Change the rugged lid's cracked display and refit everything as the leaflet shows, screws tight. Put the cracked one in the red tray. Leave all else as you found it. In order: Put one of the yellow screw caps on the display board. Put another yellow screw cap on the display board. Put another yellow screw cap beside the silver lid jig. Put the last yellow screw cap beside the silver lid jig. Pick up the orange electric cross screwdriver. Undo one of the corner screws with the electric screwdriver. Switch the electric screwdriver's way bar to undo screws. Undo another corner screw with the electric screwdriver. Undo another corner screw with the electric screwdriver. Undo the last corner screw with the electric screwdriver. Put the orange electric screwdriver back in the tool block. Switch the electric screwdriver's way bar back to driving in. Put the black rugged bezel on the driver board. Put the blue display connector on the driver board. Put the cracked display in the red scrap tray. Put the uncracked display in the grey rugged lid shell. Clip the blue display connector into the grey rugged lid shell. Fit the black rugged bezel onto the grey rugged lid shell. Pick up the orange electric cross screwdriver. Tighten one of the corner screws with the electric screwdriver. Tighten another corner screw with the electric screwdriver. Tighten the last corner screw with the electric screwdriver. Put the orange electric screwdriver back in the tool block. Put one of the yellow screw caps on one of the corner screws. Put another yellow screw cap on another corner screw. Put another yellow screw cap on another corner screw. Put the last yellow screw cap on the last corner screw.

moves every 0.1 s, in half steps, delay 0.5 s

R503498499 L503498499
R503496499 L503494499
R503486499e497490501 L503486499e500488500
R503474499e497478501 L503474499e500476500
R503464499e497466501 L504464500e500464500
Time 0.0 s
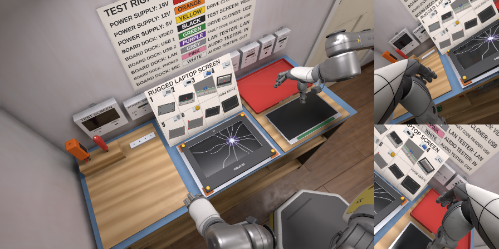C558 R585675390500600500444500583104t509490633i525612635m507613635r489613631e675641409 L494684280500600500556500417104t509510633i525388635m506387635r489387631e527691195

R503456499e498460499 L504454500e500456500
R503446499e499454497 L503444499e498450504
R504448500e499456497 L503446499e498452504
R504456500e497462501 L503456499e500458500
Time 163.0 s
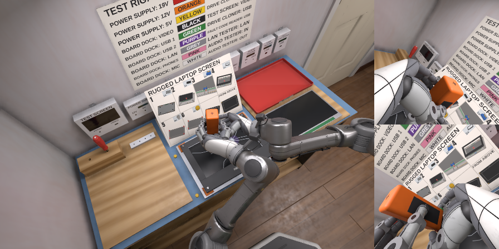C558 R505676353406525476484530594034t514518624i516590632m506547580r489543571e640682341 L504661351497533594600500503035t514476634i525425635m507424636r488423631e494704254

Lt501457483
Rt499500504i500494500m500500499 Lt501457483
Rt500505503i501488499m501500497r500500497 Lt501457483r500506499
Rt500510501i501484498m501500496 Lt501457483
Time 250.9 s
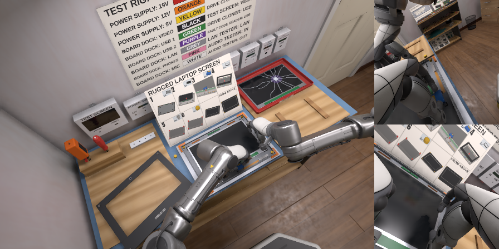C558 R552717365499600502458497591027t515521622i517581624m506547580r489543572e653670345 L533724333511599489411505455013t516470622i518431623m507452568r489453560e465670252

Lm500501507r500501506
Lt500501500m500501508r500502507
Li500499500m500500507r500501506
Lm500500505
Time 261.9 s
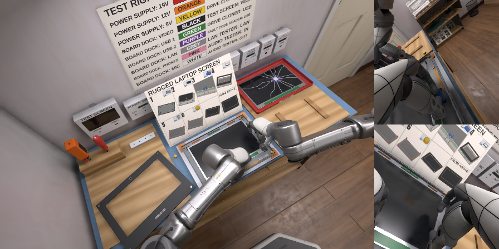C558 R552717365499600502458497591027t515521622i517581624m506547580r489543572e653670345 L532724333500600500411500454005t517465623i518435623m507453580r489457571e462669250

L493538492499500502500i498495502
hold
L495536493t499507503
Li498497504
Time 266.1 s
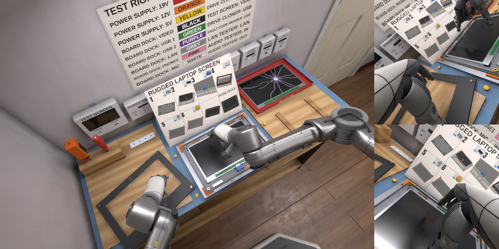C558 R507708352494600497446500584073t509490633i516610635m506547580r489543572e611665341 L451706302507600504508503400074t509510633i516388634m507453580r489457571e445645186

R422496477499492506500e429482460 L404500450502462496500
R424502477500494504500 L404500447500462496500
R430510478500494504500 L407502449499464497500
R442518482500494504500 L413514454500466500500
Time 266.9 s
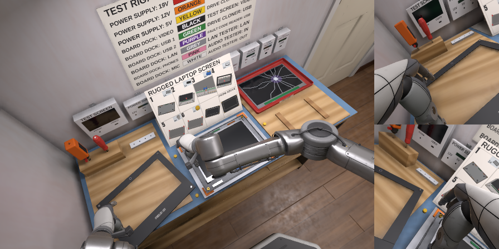C558 R472708341491599492437501578073t509490633i516610635m506547580r489543572e582660324 L409707280510599509560501420074t509510633i516388634m507453580r489457571e448636173

hold
hold
hold
hold
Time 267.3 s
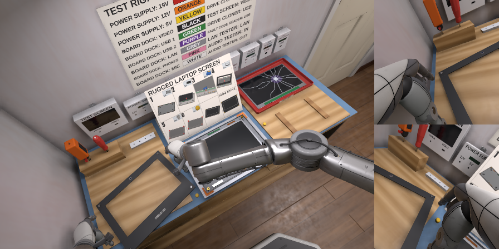C558 R463714339490599491435500576073t509490633i516610635m506547580r489543572e576659319 L395714274510599511573500431074t509510633i516388634m507453580r489457571e448641173

hold
R504496500 L506496501
R506496501
L504496500
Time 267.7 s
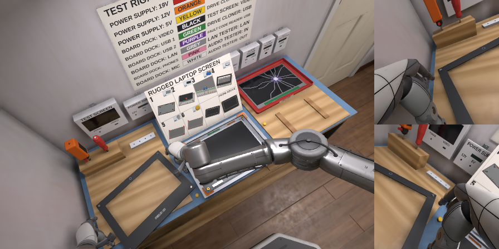C558 R463715339489599492435499576073t509490633i516610635m506547580r489543572e576658320 L396716274509599510573501431074t509510633i516388634m507453580r489457571e448642173

hold
hold
hold
R504510497e493498492 L505510498
R504524496e493496492 L505522498
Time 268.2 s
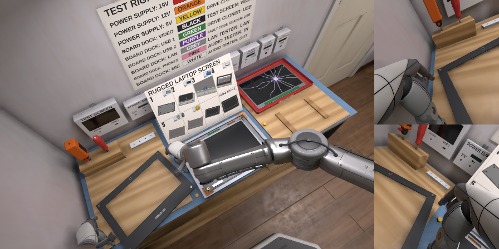C558 R464715339489599492435499576073t509490633i516610635m506547580r489543572e576658320 L396716274509599510572501431074t509510633i516388634m507453580r489457571e448642173

R504534496e491496491 L505532498
R504538497e488498487 L504534500
R504532497497500501500e488500487 L504530500500498500500
R502522496e489504486 L504522500
R499512493e486500484 L508510502
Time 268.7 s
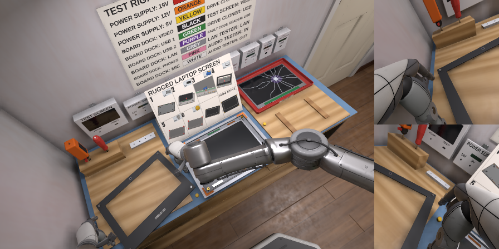C558 R464716339489599492435499576073t509490633i516610635m506547580r489543572e576658320 L396717274509599510572501431074t509510633i516388634m507453580r489457571e448643174

R497504492e484494483 L511502505
R494500490e480490481 L512500508
R494498490i501502500e482492482 L510500507
R496494491e487492487 L508494506
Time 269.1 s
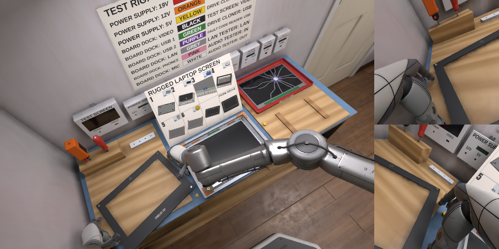C558 R464724339489599491435500576073t509490633i516610635m506547580r489543572e575657319 L397724274509599510573500431074t509510633i516388634m507453580r489457571e448648174

R498488490e488486492 L508488506t500498501i501500500
R500474491i502502500e492478498 L508474506
R500460491 L509460504t500497501i502500500
R500456491 L510456503
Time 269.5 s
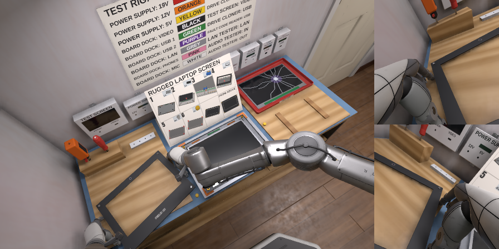C558 R463726338489599491435500576073t509490633i515611635m506547580r489543572e573655317 L398726275509599510573500432075t509512633i516388634m507453580r489457571e448649175

R499464488i503501500 L509464504i503499500
R498478490 L509478504t500496501i503498500
hold
Ri503502500 L506494505i504498500
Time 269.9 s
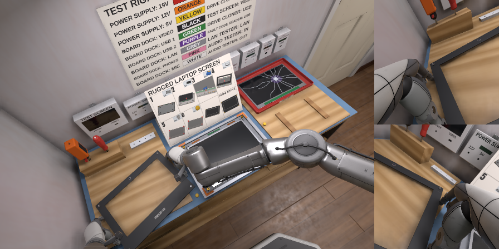C558 R462723338489599491435500576074t509490633i515612634m506547580r489543572e573651319 L398723276509599510572500431075t509512632i515389634m507453580r489457571e448647174

Lt500497501
Lt500497501
R500496491 L511494505
R511492496t500500499i504501500 L519490512i503501501
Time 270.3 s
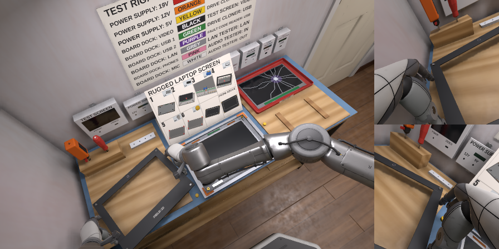C558 R462717338489599491435500576074t509490633i516612634m506547580r489543572e574648320 L398718275509599510573501431074t509511633i515388634m507453580r489457571e448644174

R523486503 L533484519
R545478514 L554476531
R563474521499502502500t500501500e551480550 L570472540503502499500i503502501e494502513
R580480524499504502500t500502500e563480557 L580478549503504499500
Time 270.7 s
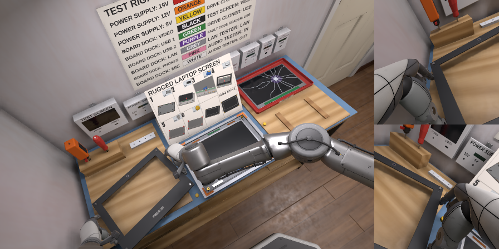C558 R462717338489599491435500576074t509490633i516613634m506547580r489543572e574648320 L398718275509599510573500431074t509510633i516386634m507453580r489457571e448644174

R588488526497506501500t500503501e571488554 L584486556503506499500
R590496525497508501500e576496549 L585494558501508498500i503502501
R590498525497508501500i503499501e574496544 L584498560501508498500t500498500
R590498525498508499500 L586498561502508496500i503503501
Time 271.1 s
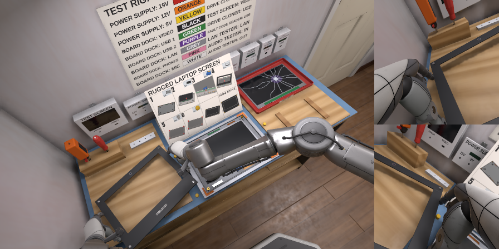C558 R469715341489599492435499576073t509491632i516613634m506547580r489543572e583645329 L405715279509599510573500431074t509510633i516387634m507453580r489457571e447643174

R592496526498508499500 L587494559504510497500
R592496526497510501500 L588494560503510499500
R592496526497510501500i503498500e581494525 L588496560501508498500t500498501
R591496528497508501500e577492521 L587496562501508498500
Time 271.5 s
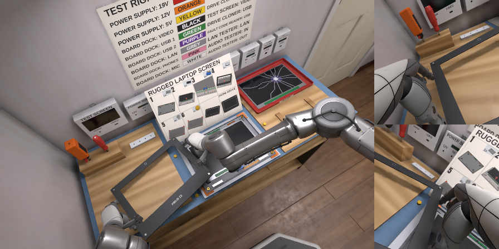C558 R488713348487599492439499579072t509492633i516614634m506547580r489543572e601643341 L420713290509599510569501428073t509510633i516387634m507453580r489457571e446649180

R591496528497508501500i503499500e579492517 L588496560502510496500
R591498528497508501500i503498501e576494514 L588496560502510496500
R592498526497508501500i503496502e580498509 L590498561501508498500t500498500
R591496528499508502500i503494502e578494506 L590496561503508499500
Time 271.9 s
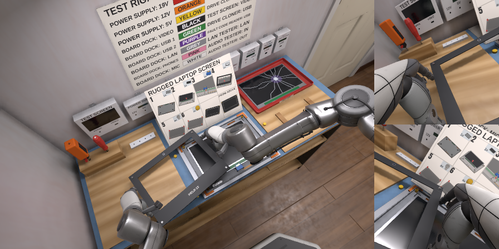C558 R508713355487599492445499583072t509492633i516613634m506547580r489543572e619642348 L436713301510599510564501423074t509510633i516388634m507453580r489457571e446657189

R591496528499508502500i503492502 L590496561503510499500
R592498526499508502500i503491503 L590496561501510498500i503503501
R589496527499508502500i503491503 L590496561501508498500t501497500i503504501
R584508524497508501500i504490503e567498491 L586506557502508496500t501496501i503505502
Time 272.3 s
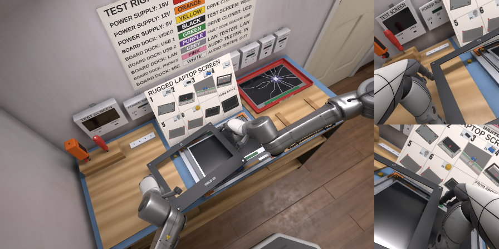C558 R528713363486599492450500586072t509492633i516612634m506547580r489543572e638640351 L453713313512599509559500419074t509510633i516388634m507453580r489457571e447664201

R572516521497506501500e554500491 L576516549502508496500t501495501i503505502
R542524510500504500500i504491502 L551526532i503507502
R513528500 L527528513i503507502
R496516496 L512516504503500499500i503507502
